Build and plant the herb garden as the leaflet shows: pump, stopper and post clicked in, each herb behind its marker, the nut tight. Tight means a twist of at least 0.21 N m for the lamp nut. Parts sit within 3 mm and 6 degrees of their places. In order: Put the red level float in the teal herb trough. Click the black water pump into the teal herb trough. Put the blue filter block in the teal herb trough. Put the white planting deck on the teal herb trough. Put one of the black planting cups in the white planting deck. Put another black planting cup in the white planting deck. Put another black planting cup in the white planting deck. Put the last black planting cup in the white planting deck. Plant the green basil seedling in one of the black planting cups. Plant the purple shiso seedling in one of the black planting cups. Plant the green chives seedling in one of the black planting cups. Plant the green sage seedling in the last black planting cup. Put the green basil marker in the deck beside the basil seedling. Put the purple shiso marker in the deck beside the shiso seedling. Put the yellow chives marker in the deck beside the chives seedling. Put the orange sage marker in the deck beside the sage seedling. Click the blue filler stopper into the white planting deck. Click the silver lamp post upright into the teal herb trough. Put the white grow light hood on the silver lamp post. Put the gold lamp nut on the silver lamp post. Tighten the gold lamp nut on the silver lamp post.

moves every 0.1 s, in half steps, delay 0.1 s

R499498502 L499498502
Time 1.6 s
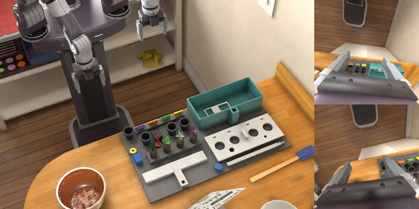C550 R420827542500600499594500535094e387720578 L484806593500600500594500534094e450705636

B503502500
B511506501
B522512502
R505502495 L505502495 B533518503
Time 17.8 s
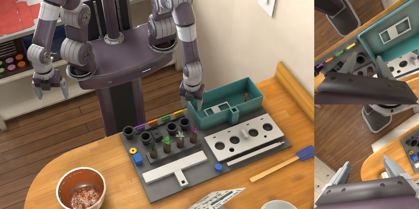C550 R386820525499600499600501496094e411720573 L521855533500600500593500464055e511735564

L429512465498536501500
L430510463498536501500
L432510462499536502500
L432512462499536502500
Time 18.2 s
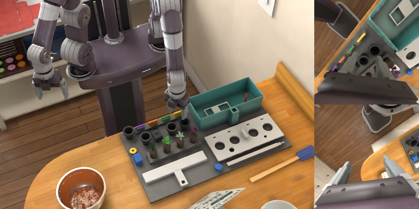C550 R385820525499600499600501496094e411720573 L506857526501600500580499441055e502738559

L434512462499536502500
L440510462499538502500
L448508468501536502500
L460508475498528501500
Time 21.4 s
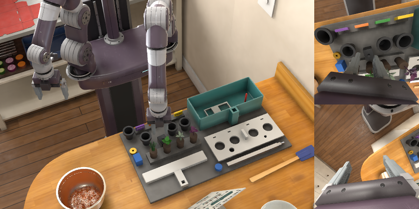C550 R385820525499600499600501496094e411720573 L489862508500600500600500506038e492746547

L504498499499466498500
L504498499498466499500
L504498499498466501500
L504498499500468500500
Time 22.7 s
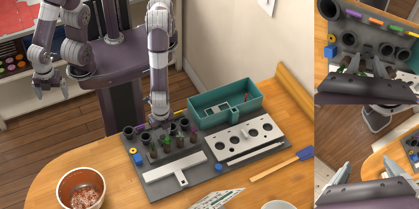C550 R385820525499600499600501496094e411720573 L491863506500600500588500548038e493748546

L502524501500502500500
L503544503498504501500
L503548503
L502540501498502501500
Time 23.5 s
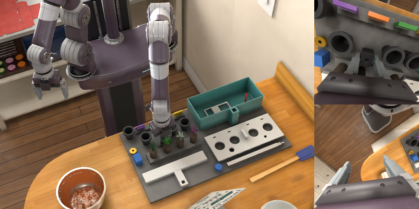C550 R385820524499600499600501496094e411720573 L491875506500600499589500546038e493756540

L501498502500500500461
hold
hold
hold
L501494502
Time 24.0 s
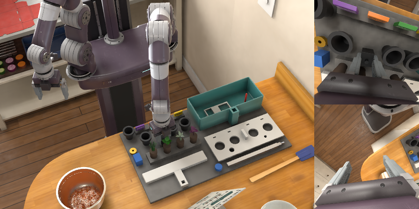C550 R385820525499600499600501496094e411720573 L491875506500600499589500546033e493756540

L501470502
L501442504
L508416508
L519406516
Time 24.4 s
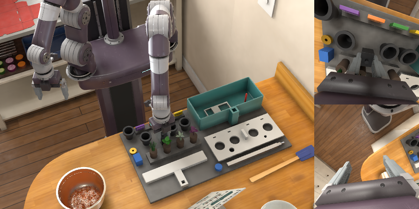C550 R385820524499600499600501496094e411720573 L491867506500600499589500546033e493752543

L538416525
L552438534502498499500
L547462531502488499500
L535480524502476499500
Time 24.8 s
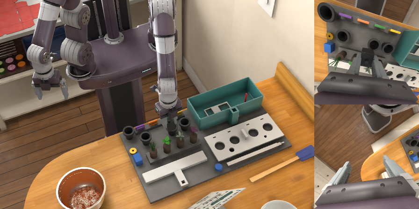C550 R385820525499600499600501496094e411720573 L500851511500600499588501547033e497740554

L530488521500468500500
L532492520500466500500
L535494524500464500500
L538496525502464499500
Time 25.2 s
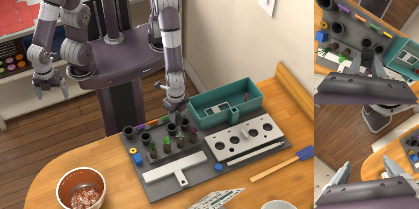C550 R385820525499600499600501496094e411720573 L507849516500600499575501567033e501737559

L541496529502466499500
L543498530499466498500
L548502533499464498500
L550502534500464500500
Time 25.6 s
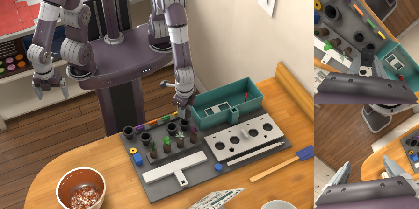C550 R386820525499600499600501496094e411720573 L516849522500600499554501584033e505735562

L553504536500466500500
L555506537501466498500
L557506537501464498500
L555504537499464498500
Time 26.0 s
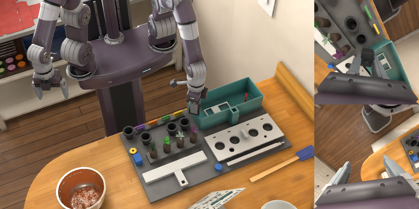C550 R386820525499600499600501496094e411720573 L527850529500600499531500595033e511735565

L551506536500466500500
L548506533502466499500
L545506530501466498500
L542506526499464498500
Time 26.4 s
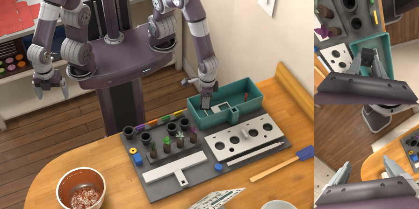C550 R386820525499600499600501496094e411720573 L538852536500600500505500600033e518735568

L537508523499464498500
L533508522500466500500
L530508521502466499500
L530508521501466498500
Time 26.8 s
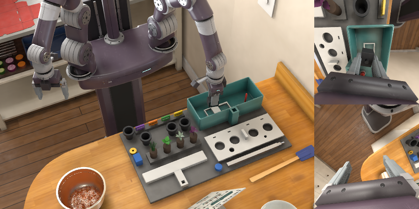C550 R386820525499600499600501496094e411720573 L546854541500600500478500598033e523736570

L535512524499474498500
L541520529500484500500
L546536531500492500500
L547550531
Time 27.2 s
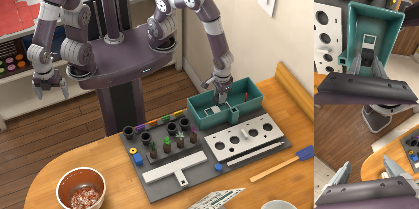C550 R386820525499600499600501496094e411720573 L555858546500600500462500592033e528739571

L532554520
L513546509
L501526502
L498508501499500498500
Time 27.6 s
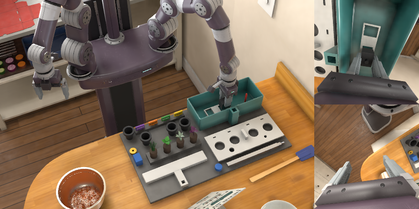C550 R386820525499600499600501496094e411720573 L561869550500600500461500592033e537747569

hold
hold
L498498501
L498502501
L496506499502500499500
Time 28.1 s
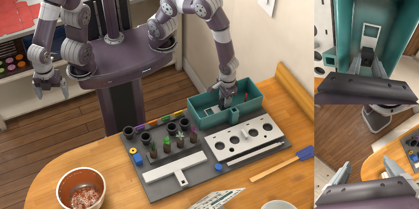C550 R386820525499600499600501496094e411720573 L560869550501600500461500592033e538748569

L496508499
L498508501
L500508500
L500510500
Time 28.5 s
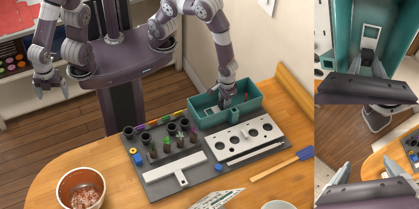C550 R386820525499600499600501496094e411720573 L560871550501600501461500592033e538749567

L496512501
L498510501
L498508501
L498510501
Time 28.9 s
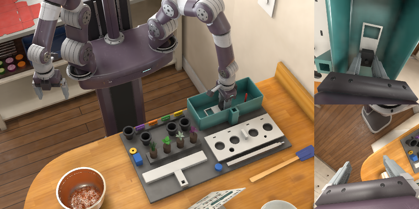C550 R386820525499600499600501496094e411720573 L560873550501600501461500592033e539751567

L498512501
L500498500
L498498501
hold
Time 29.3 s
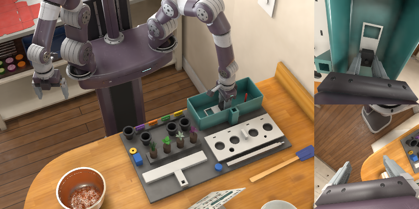C550 R386820525499600499600501496094e411720573 L560874550501600500461500592033e540751567

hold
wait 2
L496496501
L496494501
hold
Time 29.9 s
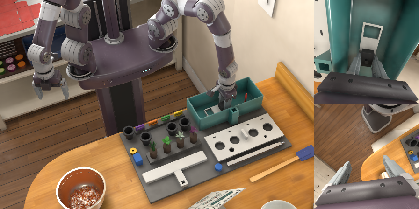C550 R386820525499600499600501496094e411720573 L560874550501600500461500592033e539751567

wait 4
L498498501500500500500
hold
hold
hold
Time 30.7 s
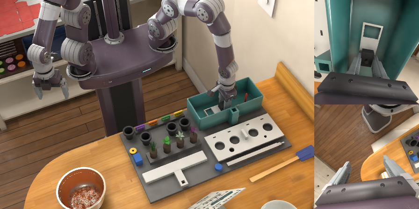C550 R386820525499600499600501496094e411720573 L560874550501600500461500592033e539751567

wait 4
L498498501500500500510
hold
hold
hold
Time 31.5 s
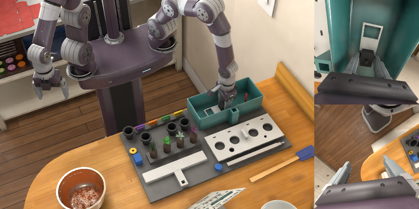C550 R386820525499600499600501496094e411720573 L560873550501600500461500592043e539751567

L498492501
L490468494
L476444486
L453436471
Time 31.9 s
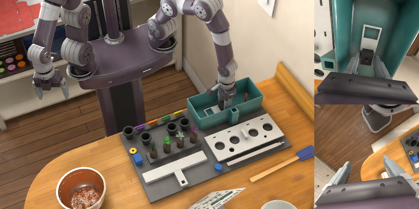C550 R386820525499600499600501496094e411720573 L559869548501600500461500592043e538749567

L433440458500500500509
L422452448501500498500
L417462443501500496500
L416472441501500496500
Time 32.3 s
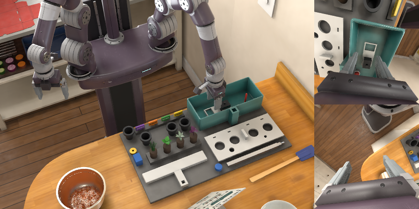C550 R386820525499600499600501496094e411720573 L545857539504600501461501592052e524740567

L414476442501500496500
L412478440499500496500
L412482440499500498500
L412482440499498498500
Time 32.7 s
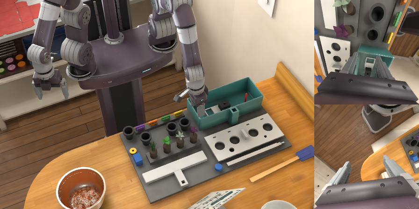C550 R386820525499600499600501496094e411720573 L526852526508600501461502592052e511737563

L412482440499500498500
L412482440499500498500
L412482440499500498500
L414480440499500498500
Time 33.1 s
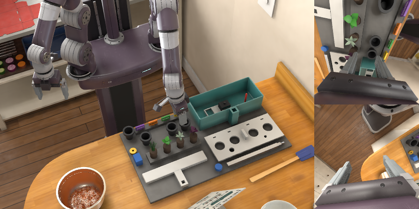C550 R386820525499600499600501496094e411720573 L507849514511599502461503592052e500738558

L414482440499500498500
L414484440499500496500
L412488440499500496500
L414494440500500494500
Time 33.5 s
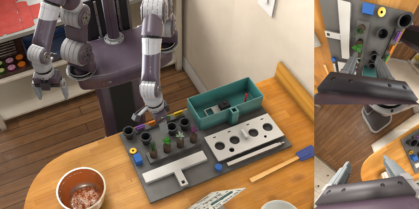C550 R385820525499600499600501496094e411720573 L489845501515599502461504592052e489741552

L419502443498500494500
L424518448495500497500
L432532454492500502500
L447552464
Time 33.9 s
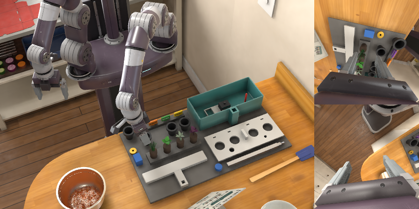C550 R385820524499600499600501496094e411720573 L471847489518598501461506592052e479750545

L465566476501500502500
L483566490504500499500
L493552498
L499528502
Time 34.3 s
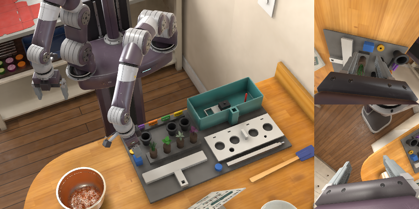C550 R385820524499600499600501496094e411720573 L465860484518598502461505592052e473762538

L501508504
hold
hold
hold
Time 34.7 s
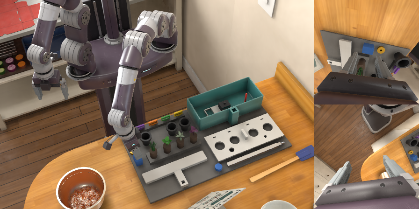C550 R385820525499600499600501496094e411720573 L465862484518598502461506592052e473765537

hold
hold
L503498503
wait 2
L502502501502500499500
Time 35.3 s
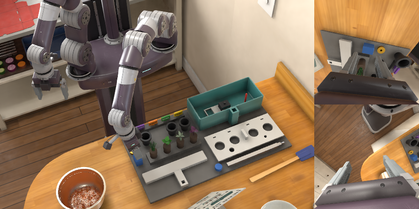C550 R385820525499600499600501496094e411720573 L465862484518598502461506592052e473764537

L503524503504500501500
L503546505506500500500
L503552505508500498500
L503544503506500498500
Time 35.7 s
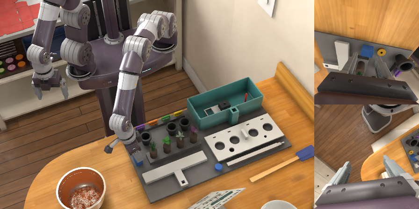C550 R385820525499600499600501496094e411720573 L465869485518598506461502592052e473769535

L501528504
L501512504
hold
hold
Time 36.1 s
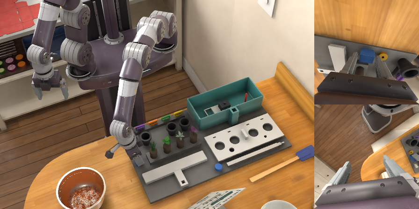C550 R385820524499600499600501496094e411720573 L465874485519598508461500592052e472775533

hold
L502498501500500500460
L501498502500500500460
L501498502500498500460
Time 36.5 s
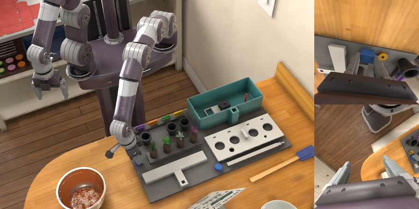C550 R385820524499600499600501496094e411720573 L465874485519598508461500592039e472775533

hold
L502494501
L502468501494502502500
L500438500490502503500
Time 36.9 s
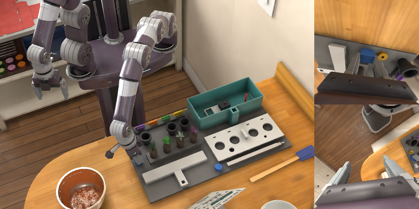C550 R385820524499600499600501496094e411720573 L465873485519598507460501592038e472775533

L500410500490500503500
L501396502490498503500
L508390506490500503500
L519394516492500502500
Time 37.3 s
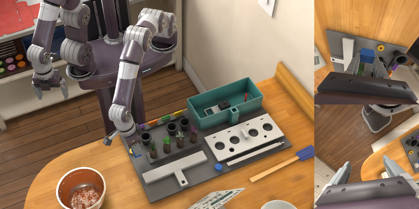C550 R385820525499600499600501496094e411720573 L465854484516599499460508591038e474760539

L544414534
L567438551503500497500
L583466563509500496500
L589486572511500495500
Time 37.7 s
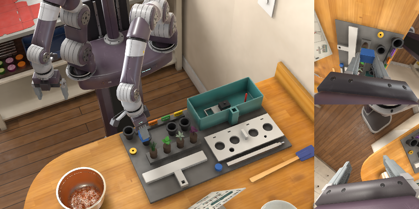C550 R385820525499600499600501496094e411720573 L476838492516599496461510592038e480745549

L592502573512500497500
L591512571512500497500
L591516571512500497500
L590518574512500499500
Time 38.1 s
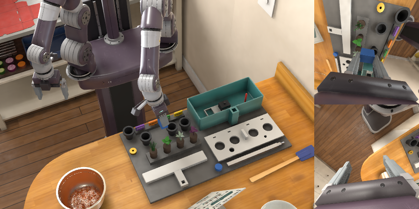C550 R385820525499600499600501496094e411720573 L495839506518598504461504592038e489738557

L589520572
L591520569
L591520569
L589522570
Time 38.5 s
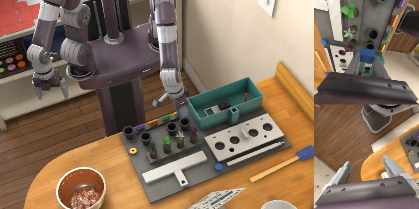C550 R385820525499600499600501496094e411720573 L514843521518598507461500592038e498735562

L586526568
L584532567
L578538560e548512500
L570544552e549520491
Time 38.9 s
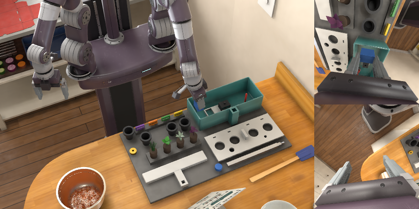C550 R386820525499600499600501496094e411720573 L532849535518598507461500592038e508735567

L555556543
L542566534501500498500
L526564520
L511554510
